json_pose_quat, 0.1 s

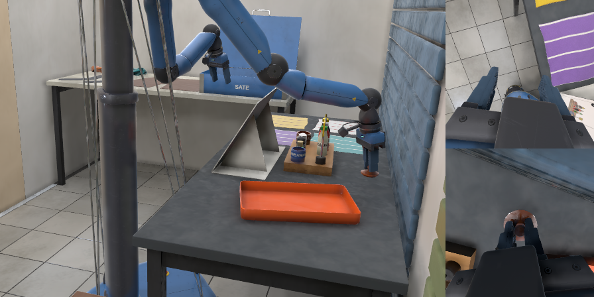R 619 -412 81, 17 -3 -99, -16 -99 1, 18. L 439 423 239, 31 15 -94, 43 -90 0, 68. Base. Camera -419 -1552 568, 39 87 -29, 92 -40 4
{"right": {"position": [0.619, -0.412, 0.081], "rotation": [0.010, 0.993, -0.081, 0.084], "gripper": 0.018}, "left": {"position": [0.439, 0.423, 0.239], "rotation": [0.040, -0.960, -0.218, -0.171], "gripper": 0.068}, "base": [0.000, 0.000, 0.000]}

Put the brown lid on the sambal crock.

{"right": {"position": [0.619, -0.408, 0.091], "rotation": [0.010, 0.993, -0.077, 0.084], "gripper": 0.013}, "left": {"position": [0.438, 0.423, 0.240]}}
